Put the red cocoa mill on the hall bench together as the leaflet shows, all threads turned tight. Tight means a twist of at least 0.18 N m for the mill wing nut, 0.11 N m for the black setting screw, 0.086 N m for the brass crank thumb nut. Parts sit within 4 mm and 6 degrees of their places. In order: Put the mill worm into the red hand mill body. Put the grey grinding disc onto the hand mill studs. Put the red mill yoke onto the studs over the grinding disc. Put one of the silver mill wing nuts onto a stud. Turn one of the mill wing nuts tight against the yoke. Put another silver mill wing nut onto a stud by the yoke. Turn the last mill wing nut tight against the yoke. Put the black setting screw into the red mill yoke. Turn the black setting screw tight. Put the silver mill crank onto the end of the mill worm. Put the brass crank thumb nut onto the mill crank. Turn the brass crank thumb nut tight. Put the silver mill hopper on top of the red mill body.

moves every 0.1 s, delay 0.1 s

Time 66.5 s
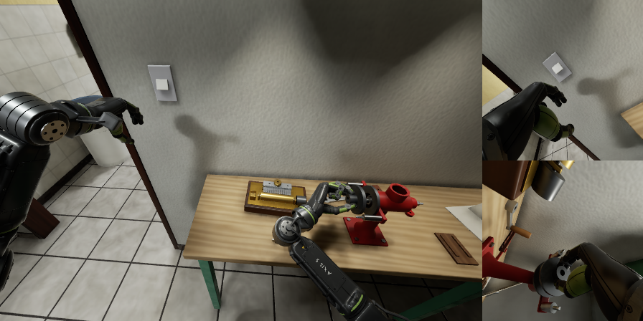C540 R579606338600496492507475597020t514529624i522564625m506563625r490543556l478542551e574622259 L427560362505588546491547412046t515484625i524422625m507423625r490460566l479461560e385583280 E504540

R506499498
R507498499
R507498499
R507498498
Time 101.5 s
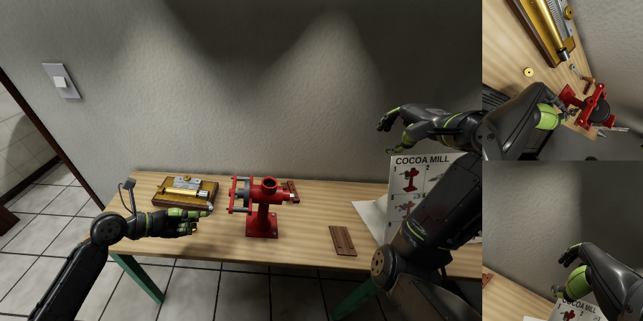C540 R591560349504588547508453588046t515516624i524577626m506577625r490540566l479539560e579600286 L475608329599493507498416446000t515458624i516445625m506455563r490457556l478459551e402618244 E504540

L514498497
L504499499500500500500
hold
hold
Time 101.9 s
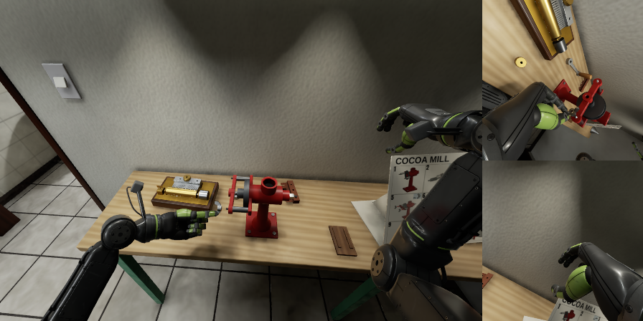C540 R591560349504588547508453588046t515516624i524577626m506577625r490540566l479539560e579600286 L480607329599490508496416447000t515458624i516445625m506455563r490457556l478459551e406621244 E504540

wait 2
L501499499
L503498498500500499500
L504498497
L504498497500499498500
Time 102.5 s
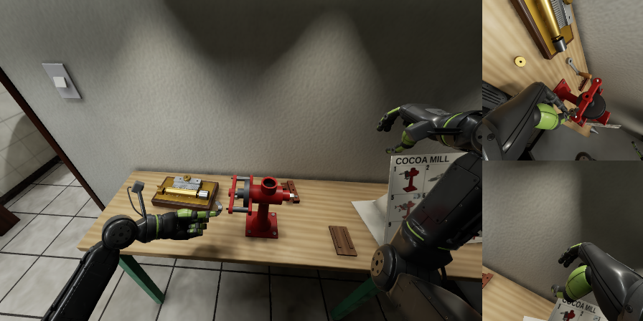C540 R591560349504588547508453588046t515516624i524577626m506577625r490540566l479539560e579600286 L481607328599489508495416447000t515458624i516445625m506455563r490457556l478459551e406621244 E504540

L505498498
L506499498500500499500
L506499498
L505499498
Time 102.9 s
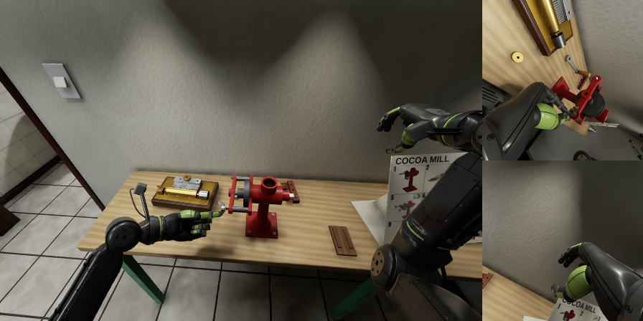C540 R591560349504588547508453588046t515516624i524577626m506577625r490540566l479539560e579600286 L483607328599487509494416447000t515458624i516445625m506455563r490457556l478459551e408622243 E504540

L505499498
L505499499
L504499499
L499499499
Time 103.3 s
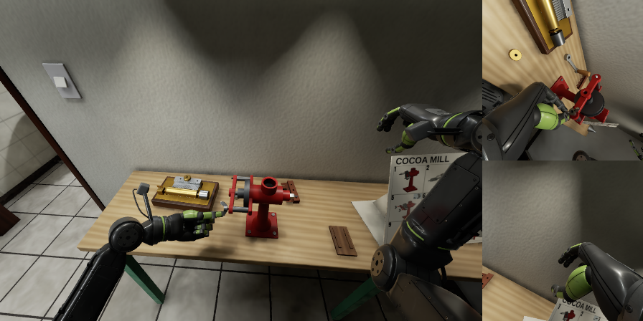C540 R591560349504588547508453588046t515516624i524577626m506577625r490540566l479539560e579600286 L485607328599487509494416447000t515458624i516445625m506455563r490457556l478459551e409622244 E504540

hold
hold
hold
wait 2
L500501500511500499500
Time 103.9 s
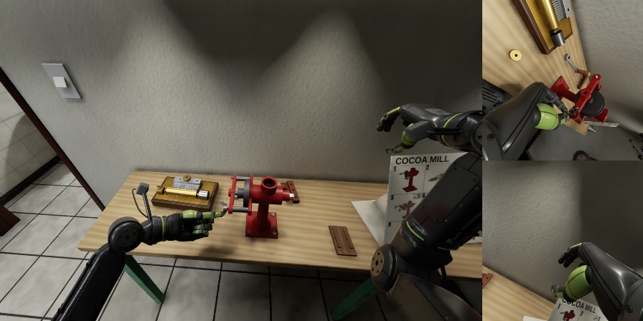C540 R591560349504588547508453588046t515516624i524577626m506577625r490540566l479539560e579600286 L484607328599487509494416447000t515458624i516445625m506455563r490457556l478459551e409622243 E504540

L501502501522500498500
L501503502526500498500
L501503502524499498500
L500502501515499499500
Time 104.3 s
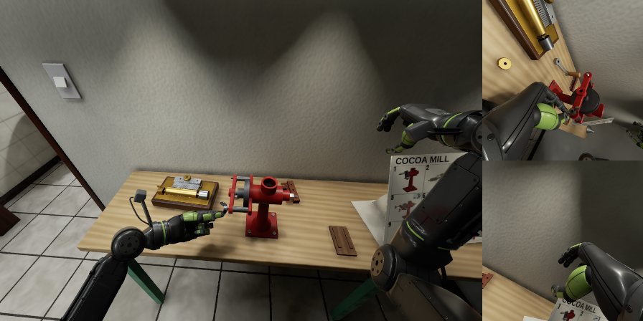C540 R591560349504588547508453588046t515516624i524577626m506577625r490540566l479539560e579600286 L484607328598483505492432427000t515459624i516445625m506455563r490457556l478459551e411624238 E504540

hold
hold
L500500499500500500500
hold
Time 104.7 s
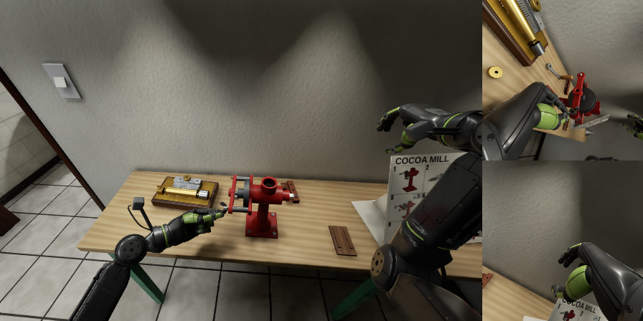C540 R591560349504588547508453588046t515516624i524577626m506577625r490540566l479539560e579600286 L484608329598481503492443418000t515459624i516445625m506455563r490457556l478459551e413624236 E504540

hold
L498499499
L497499499
L497499499
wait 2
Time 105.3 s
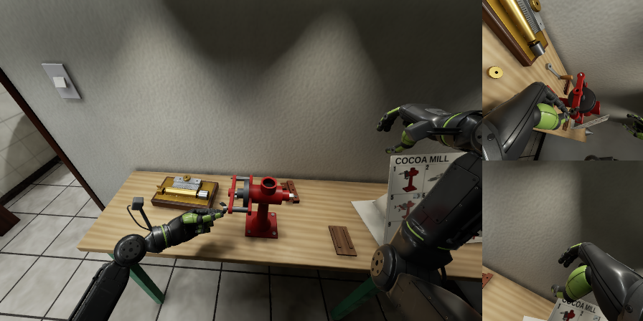C540 R591560349504588547508453588046t515516624i524577626m506577625r490540566l479539560e579600286 L484607329598481503491443418000t515459624i516445625m506455563r490457556l478459551e412624235 E504540

L496500500t501492497i501507497
L495500500t500501500i500501500
Lt500502500i500498500
L496499499t500504500i499496500
Lt500512500i499489500m500500502r500501502l500501501
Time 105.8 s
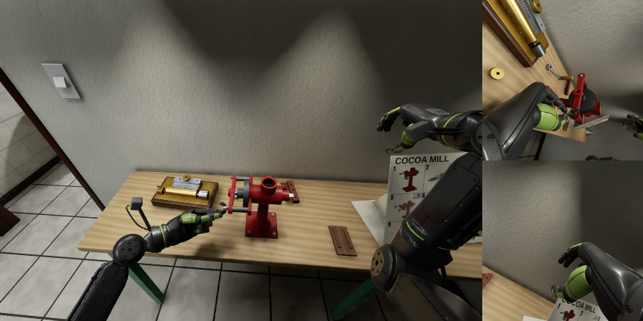C540 R591560349504588547508453588046t515516624i524577626m506577625r490540566l479539560e579600286 L483608329598481503492443418000t515461625i516444625m506455563r490457556l478459551e412624235 E504540

Lt500524499i499477500m500500504r500503503l501502505
L496499500t500532499i499468500m500501504r500502506l500501504
L492499500t500536500i500467500m500501507r500501504
L487498500498501500500t500528499i500475499m500501507r500500503l500500502
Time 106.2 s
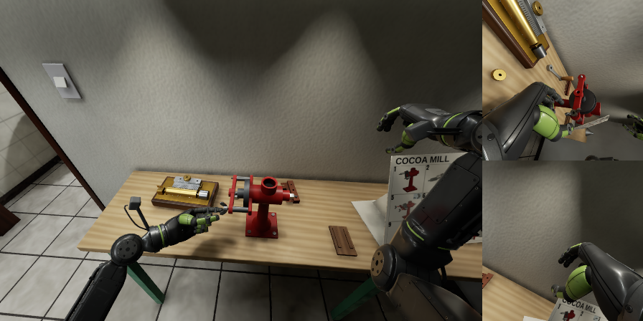C540 R591560349504588547508453588046t515516624i524577626m506577625r490540566l479539560e579600286 L481608329598481503492443418037t515488624i515416626m506456567r490460560l478460555e411624235 E504540

L485497500496502501500t500519498i501484498r500500502
L490496501493502502500m500500503r500500502
L497495500491502502500r500500502l501500502
L500493500490503502500m500500501r500500502
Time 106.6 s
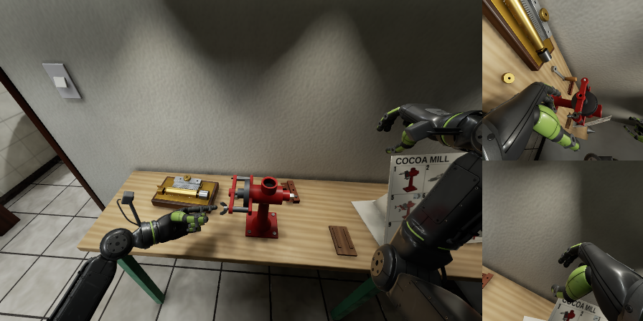C540 R591560349504588547508453588046t515516624i524577626m506577625r490540566l479539560e579600286 L477607330599483502491436424071t515512623i516395624m506457573r490460563l478461556e407622237 E504540

L501493500489503503500r500500502
L501494500489503503500r500500502l500500502
L500494500489503502500
L500494500489503502500
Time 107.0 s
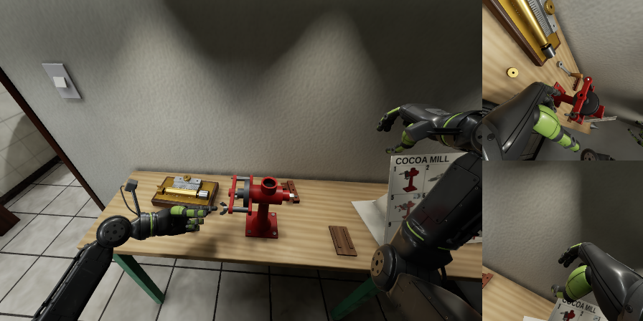C540 R591560349504588547508453588046t515516624i524577626m506577625r490540566l479539560e579600286 L477605330599488500491424435072t515513623i516395624m506457574r490460566l479461559e402619244 E504540

L501494500490503503500
L501494500490503503500
L501494500490503502500
L500494500490503503500
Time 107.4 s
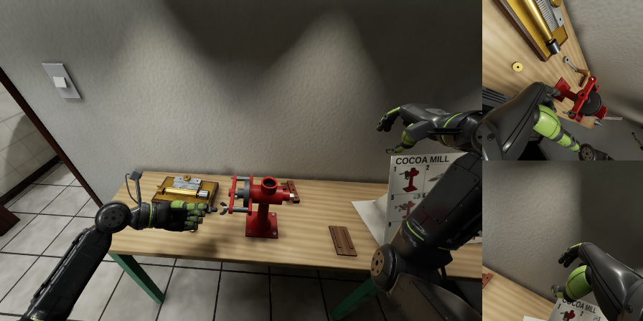C540 R591560349504588547508453588046t515516624i524577626m506577625r490540566l479539560e579600286 L477603330600492498492414449072t515513623i516395624m506457574r490460566l478461559e399616251 E504540

L500493500489503503500
L501493499489503502500
L501494500490502502500
L501494500490503503500
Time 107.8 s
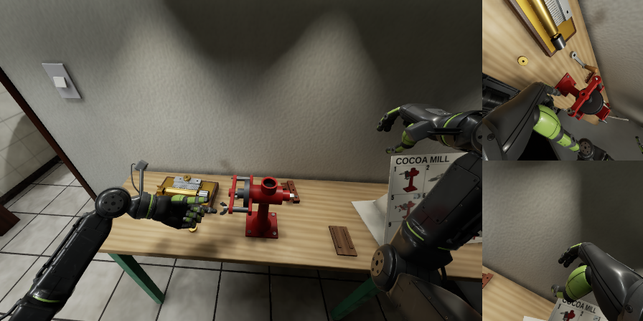C540 R591560349504588547508453588046t515516624i524577626m506577625r490540566l479539560e579600286 L478601330600495495493407464072t515513623i516395624m506457574r490460566l478461559e397612259 E504540

L502494500489503503500
L503494500489503502500
L505494499491503502500
L507496499495502502500
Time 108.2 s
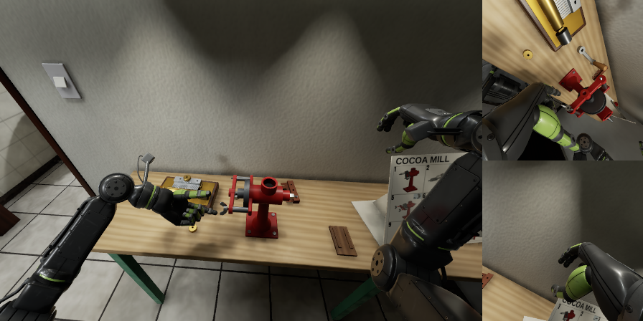C540 R591560349504588547508453588046t515516624i524577626m506577625r490540566l479539560e579600286 L478599330600498491496402480072t515513623i516395624m506457574r490460566l478461559e397609267 E504540

L508498498
L506499498
hold
hold
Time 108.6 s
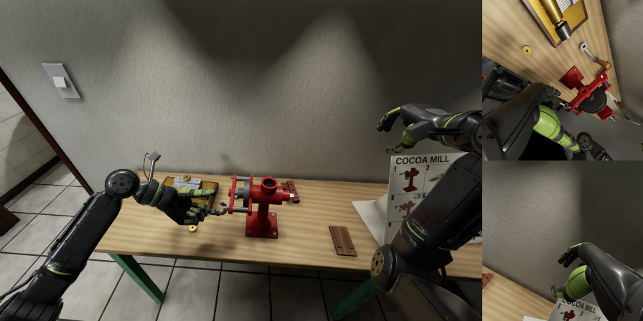C540 R591560349504588547508453588046t515516624i524577626m506577625r490540566l479539560e579600286 L481598330600499490498402483072t515513623i516395624m506457574r490460566l478461559e398608270 E504540

hold
L505499498
L511498498500499499500
L512496502
L509494508
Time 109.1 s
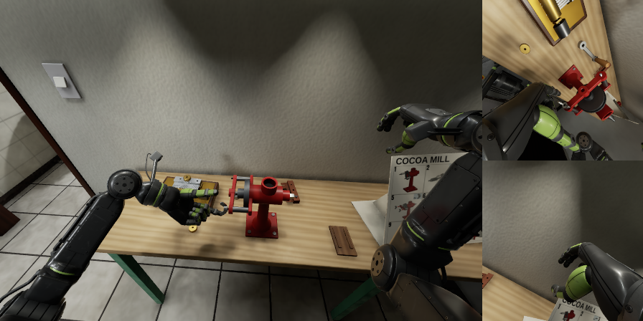C540 R591560349504588547508453588046t515516624i524577626m506577625r490540566l479539560e579600286 L483598330600499491497402483072t515513623i516395624m506457574r490460566l478461559e400609270 E504540

L504488510
L501482508
L500480501e504495512
L500481494
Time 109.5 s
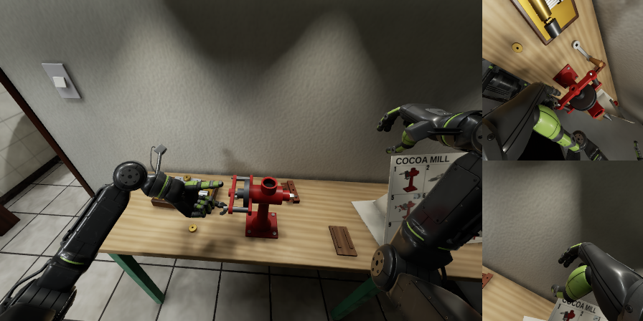C540 R591560349504588547508453588046t515516624i524577626m506577625r490540566l479539560e579600286 L486594333600498491497402483072t515513623i516395624m506457574r490460566l478461559e402607276 E504540

L499483490
L498485489
L498491487
L499496485i499502500
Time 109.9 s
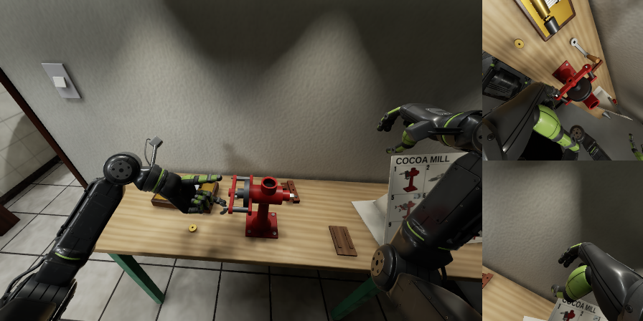C540 R591560349504588547508453588046t515516624i524577626m506577625r490540566l479539560e579600286 L485587330600499491497402483073t515513623i516393623m506457574r490460566l478461559e401606277 E504540

L499501484i498502500
L499506485
L499511489i496500500
L499514493
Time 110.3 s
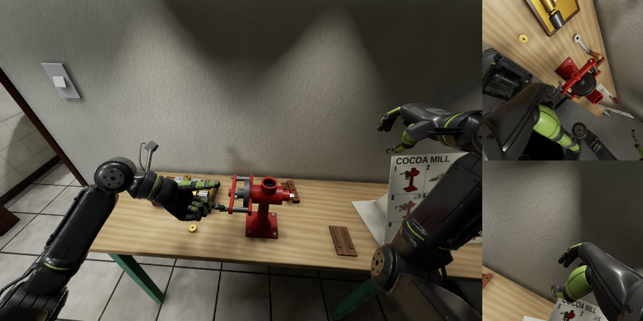C540 R591560349504588547508453588046t515516624i524577626m506577625r490540566l479539560e579600286 L485587324600498491497402482071t515513623i517396624m506457574r490460566l478461559e399607273 E504540

L500516496
L500518500i499497498
L501517511i500496498
L502513522
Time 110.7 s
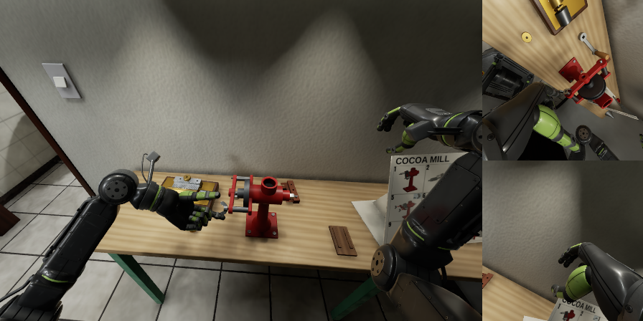C540 R591560349504588547508453588046t515516624i524577626m506577625r490540566l479539560e579600286 L485594323600498491497402483071t515513623i513396624m506457574r490460566l478461559e398609269 E504540

L503497526i502496499
L503482522i502496499
L501477509i501497499
L500479495
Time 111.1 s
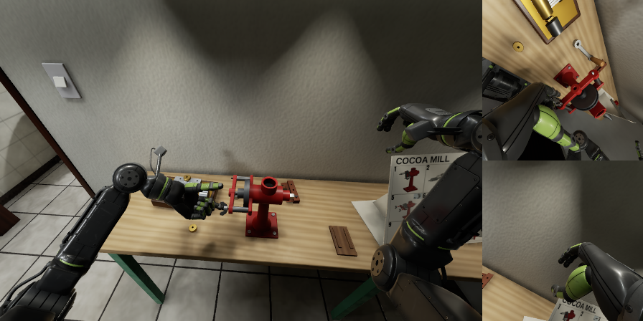C540 R591560349504588546508453588046t515516624i524577626m506577625r490540566l479539560e579600286 L486594333600498491497402483072t515512623i514395624m506457574r490460566l478461559e402608275 E504540

L499481489
L498486488
L498491487i500502501
L499496485
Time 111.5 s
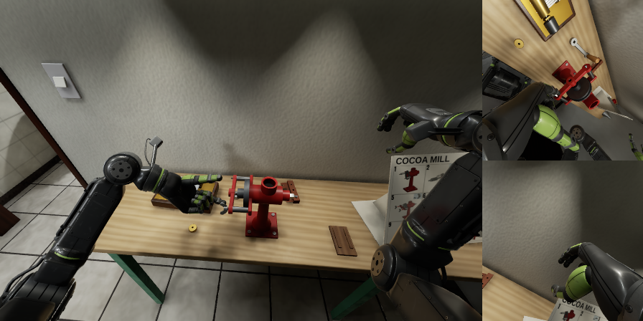C540 R591560349504588547508453588046t515516624i524577626m506577625r490540566l479539560e579600286 L485586330600499491497402483073t515512623i516392623m506457574r490460566l478461559e400605277 E504540

L499501484i499503501e498505490
L499506485i497504501
L499511488
L499514493
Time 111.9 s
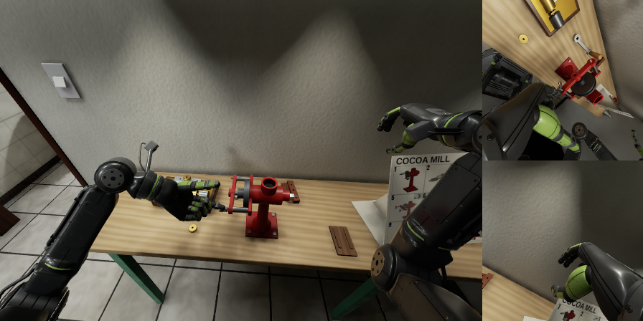C540 R591560349504588547508453588046t515516624i524577626m506577625r490540566l479539560e579600286 L485587324600498491497402482071t515513623i517396625m506457574r490460566l478461559e399607273 E504540

L500516497i498497499
L500518500
L501517511i499495498
L502513522i500496499
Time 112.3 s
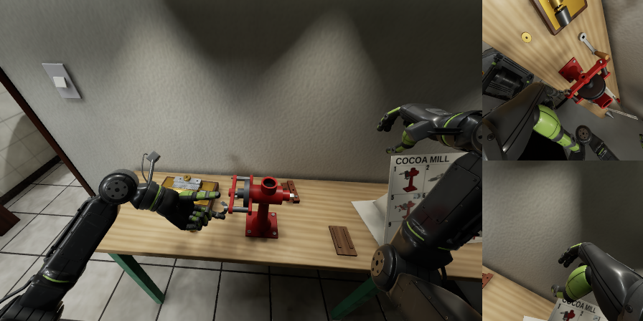C540 R591560349504588547508453588046t515516624i524577626m506577625r490540566l479539560e579600286 L485594323600498491497402483071t515513623i514397624m506457574r490460566l478461559e399609269 E504540

L503497525i501498499
L502482521i501498499
L501477508i501500500
L500479496
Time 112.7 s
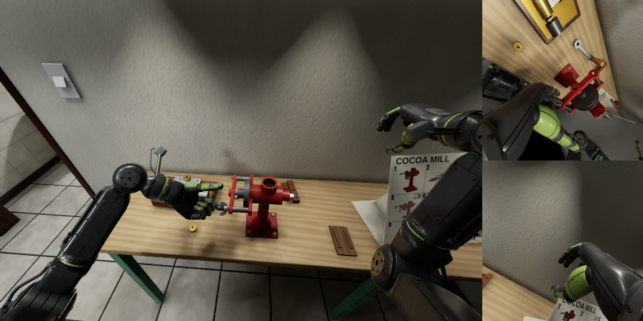C540 R591560349504588547508453588046t515516624i524577626m506577625r490540566l479539560e579600286 L486593333600498491497402483072t515513623i514394623m506457574r490460566l478461559e403607277 E504540

L498482490
L498485488
L499490486i500502501
L499496485i500503501
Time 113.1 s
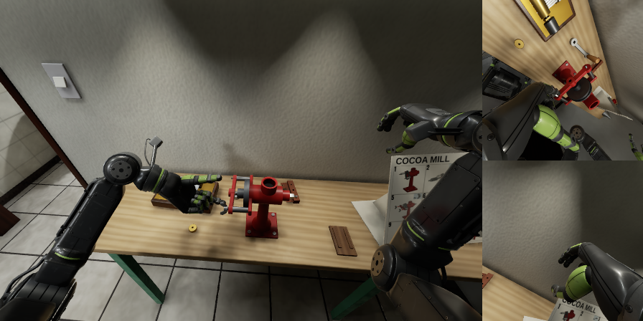C540 R591560349504588547508453588046t515516624i524577626m506577625r490540566l479539560e579600286 L485587330600499491497402483073t515513623i516392623m506457574r490460566l478461559e401606277 E504540

L499502485
L499506486i498504501
L499505490i497502500
Li497500500
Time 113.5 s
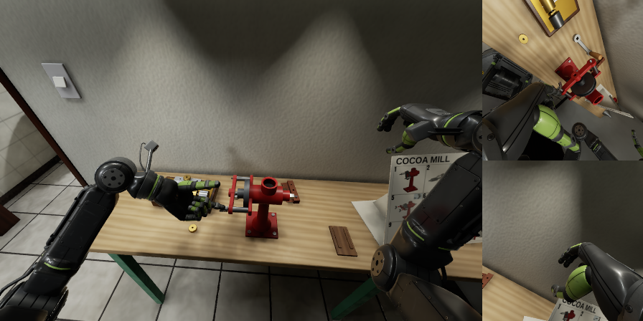C540 R591560349504588547508453588046t515516624i524577626m506577625r490540566l479539560e579600286 L485587325600498491497402482071t515513623i517396624m506457574r490460566l478461559e399607273 E504540

Li497498499
hold
Li499497498
Li500496498
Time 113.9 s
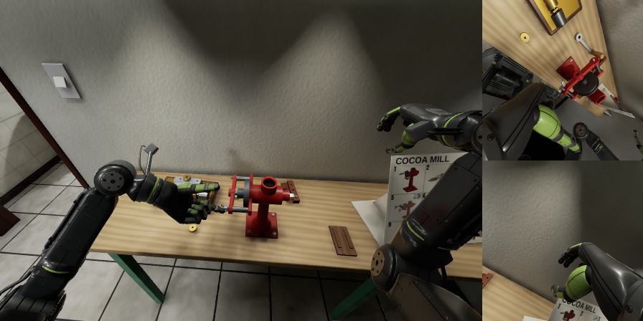C540 R591560349504588547508453588046t515516624i524577626m506577625r490540566l479539560e579600286 L485588324600499491497402483070t515513623i514399625m506457574r490460566l478461559e399607273 E504540

L500502498i501495499
L500507496500500501500
L500513495
L501517496i501495498e503508490
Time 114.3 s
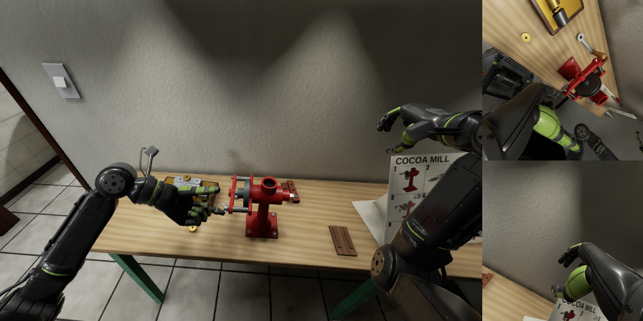C540 R591560349504588547508453588046t515516624i524577626m506577625r490540566l479539560e579600286 L485590323600499491498402483070t515513623i515398625m506457574r490460566l478461559e398607272 E504540

L501518504i500494498
L502516517
L502506525
L502489525i500501500
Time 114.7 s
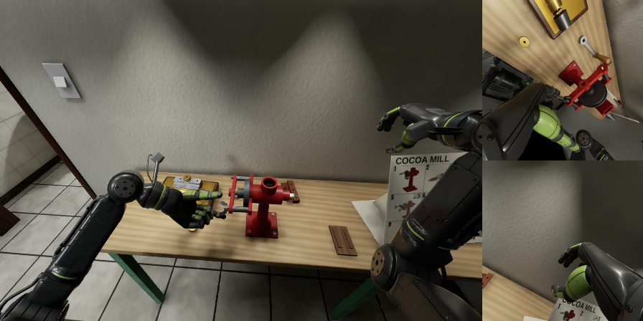C540 R591560349504588547508453588046t515516624i524577626m506577625r490540566l479539560e579600286 L485597328600499491498401483073t515513623i515392623m506457574r490460566l478461559e400610270 E504540

L501478515i500502501
L500477501500500500500
L499481491
L499484489
